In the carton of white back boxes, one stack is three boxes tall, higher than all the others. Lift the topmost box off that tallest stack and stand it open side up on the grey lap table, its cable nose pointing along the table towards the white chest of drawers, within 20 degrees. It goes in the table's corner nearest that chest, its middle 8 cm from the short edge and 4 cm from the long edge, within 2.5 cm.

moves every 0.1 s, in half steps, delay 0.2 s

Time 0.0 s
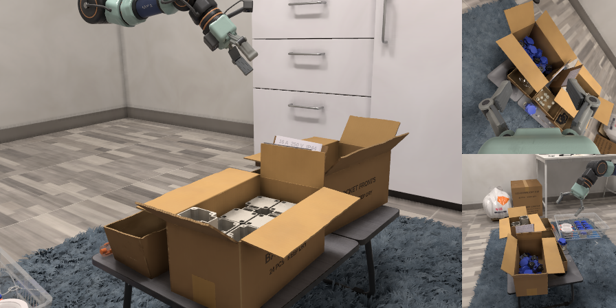C516 R512524530563573473507460408096e410484586

hold
B504497500
B513488500
B524476500
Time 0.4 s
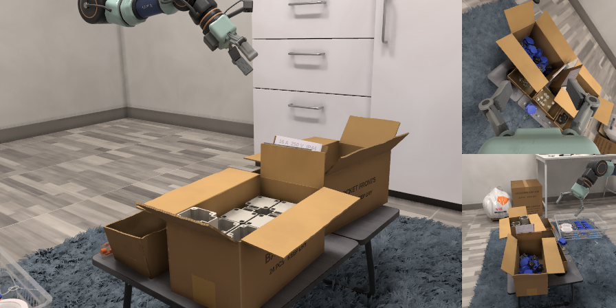C516 R512524530563573473507460408096e410484585

B533468500
B538463500
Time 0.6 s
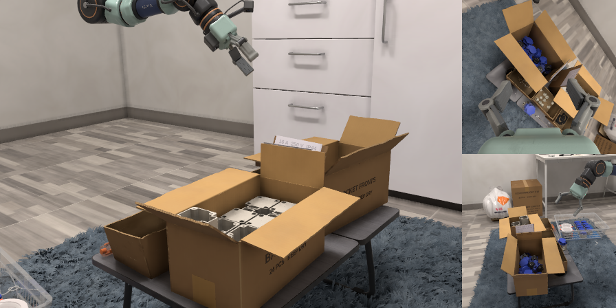C516 R513524524563573473507460408096e411484579

B538463500
B532470500
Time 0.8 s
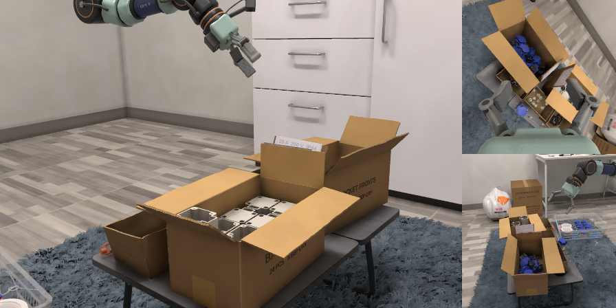C516 R514524512563573473507460408096e412484567

B522480500
B509492500
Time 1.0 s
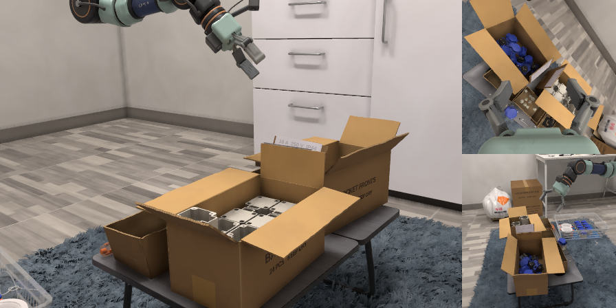C516 R515524501563573473507460409096e413484557

hold
hold
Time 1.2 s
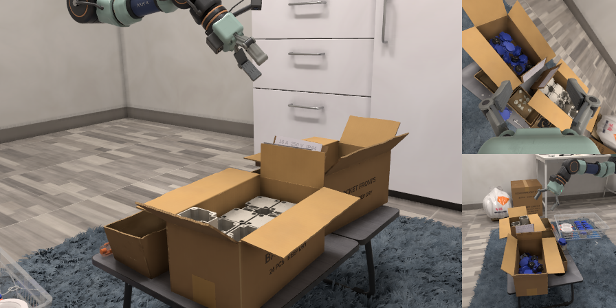C516 R516524497563573473507460409096e413484554

hold
hold
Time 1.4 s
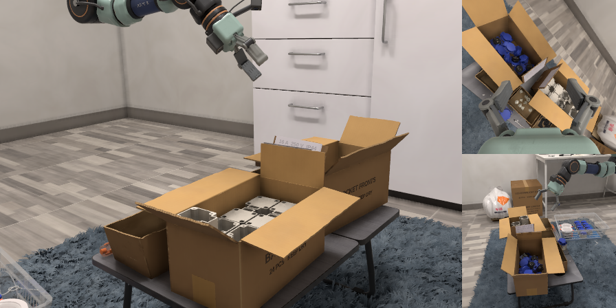C516 R515524499563573473507460408096e413484554

hold
hold
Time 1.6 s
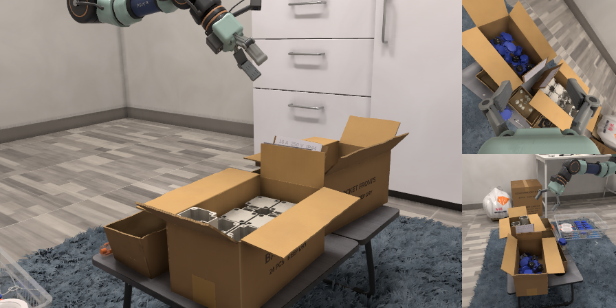C516 R515524499563573473507460408096e413484554

R491508483503506500460
R479516461507512498460
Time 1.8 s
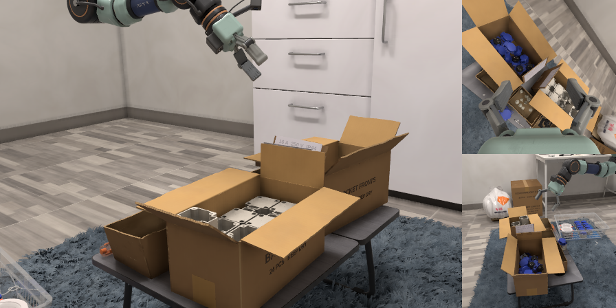C516 R515524499563573473507460408096e413484554

R468526440511518496460
R460534424514524495460
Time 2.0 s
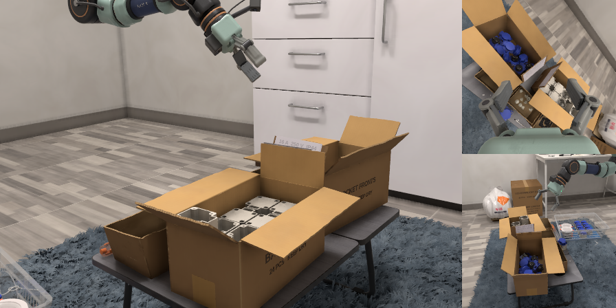C516 R513526495563573472503463407091e414484555

R455538415514528495460
R452542412515530497460
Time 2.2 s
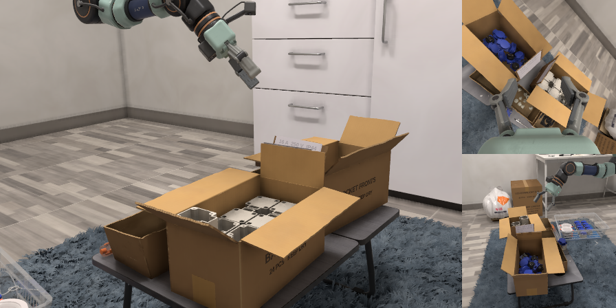C516 R509529487562573471494468406066e418485557

R450542411515530497474
R450544408515530497500
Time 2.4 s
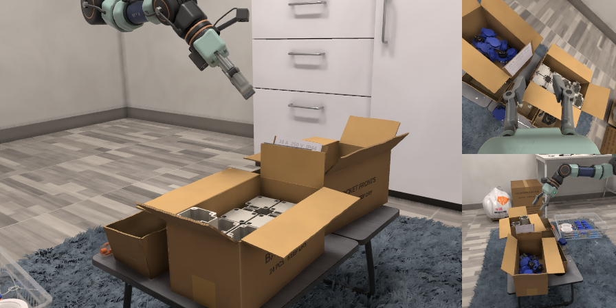C516 R504534478560574469484473405037e422486556

R453544411515530497500
R452544412515530497500
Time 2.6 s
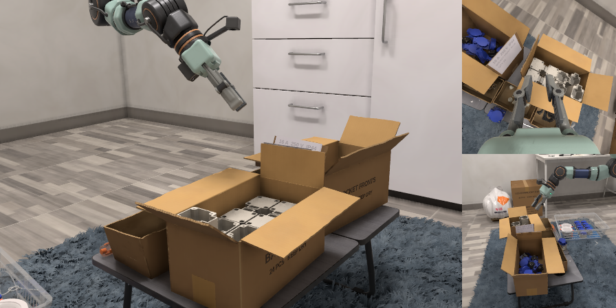C516 R499538468558574467473480406025e427486553

R452546412515530497500
R452546412517530498500
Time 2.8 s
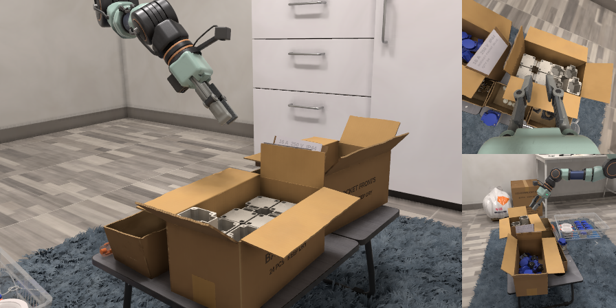C516 R494543458556575465463486408025e431487548

R455544415517530498500
R459540423514528498500
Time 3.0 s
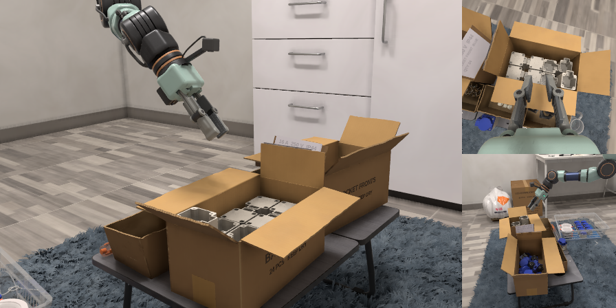C516 R489548449554577464453492412025e434487541

R468532443508520499500
R480522464506514499500
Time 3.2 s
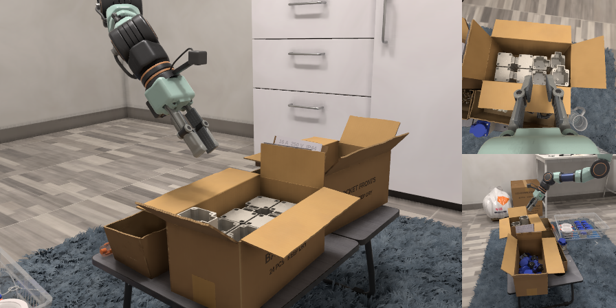C516 R484552440551578463444498417025e435487533

R488512483
hold
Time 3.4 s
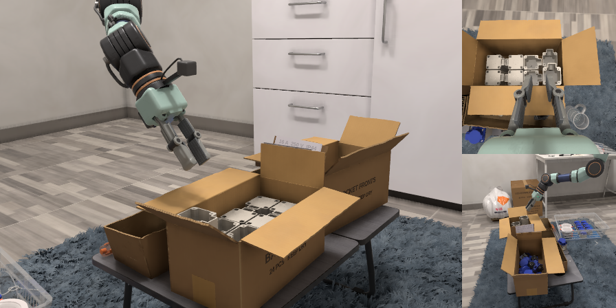C516 R482555436550578463440500420025e436486529

hold
R502500501
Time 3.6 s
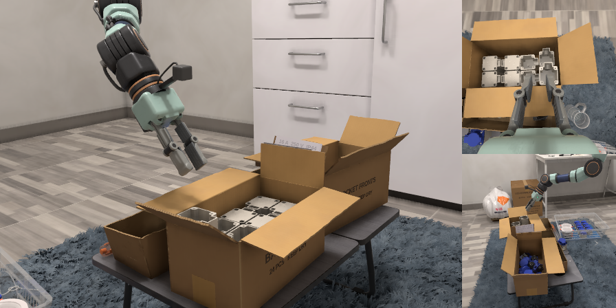C516 R481555435549578462439500421025e436486528

hold
hold
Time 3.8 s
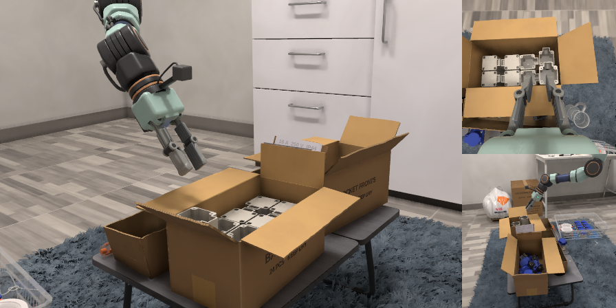C516 R481555435549579462439500421025e436486528

R505518496
R512536491
R515550487
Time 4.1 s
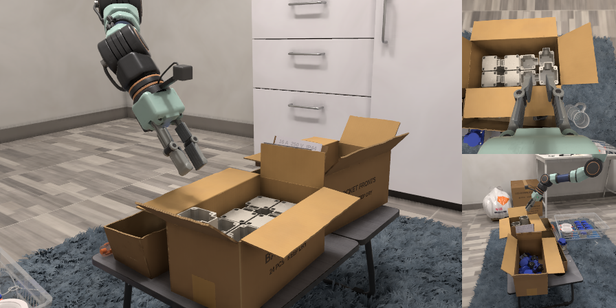C516 R481556435549579462439500421025e436486527

R517558485
R513552490
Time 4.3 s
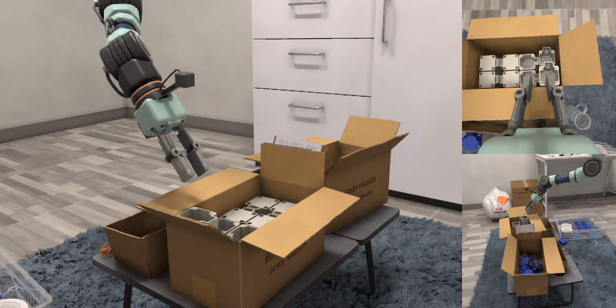C516 R483560434549578462439500421025e438485523

R510540493
R506530495
